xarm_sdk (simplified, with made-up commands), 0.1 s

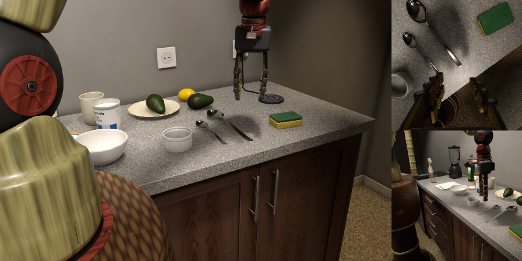R 609 381 163, 2 6 -100, 82 -58 -2, 52. Camera 76 -369 445, 40 83 -40, 90 -44 -3
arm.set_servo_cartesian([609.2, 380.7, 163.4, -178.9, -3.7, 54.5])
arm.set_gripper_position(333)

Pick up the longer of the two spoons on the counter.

arm.set_servo_cartesian([611.1, 409.9, 148.3, -178.9, -4.7, 63.5])
arm.set_gripper_position(282)
